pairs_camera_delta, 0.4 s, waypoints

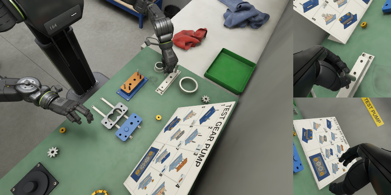R -226 84 538, 45 78 42, 84 -22 -50, 48, tips 12 9 104, 20 70 105, 5 70 105, -9 34 56, -18 33 50. L 97 -139 755, -4 46 89, -48 -79 39, 6, tips 13 -27 104, 20 -46 105, 5 -48 105, -9 -34 53, -18 -33 48. Base. Camera 690, 4 -47 -88

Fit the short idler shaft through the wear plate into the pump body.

R: position x=+0 y=+1 z=+0 grip=-1 thumb thumb_x=+0 thumb_y=+0 thumb_z=+0 index index_x=+0 index_y=+0 index_z=+0 middle middle_x=+0 middle_y=+0 middle_z=+0 ring ring_x=+0 ring_y=+0 ring_z=-1 little little_x=+1 little_y=+0 little_z=+0 | L: position x=-151 y=+33 z=-46 rotation rx=+2.2 ry=-9.5 rz=-17.1 grip=-6 thumb thumb_x=+0 thumb_y=-3 thumb_z=-1 index index_x=+0 index_y=+2 index_z=-1 middle middle_x=+0 middle_y=+1 middle_z=+0 ring ring_x=+0 ring_y=+0 ring_z=+0 little little_x=+0 little_y=+0 little_z=+0 | base forward=+0 left=+0 turn_left=+0.0
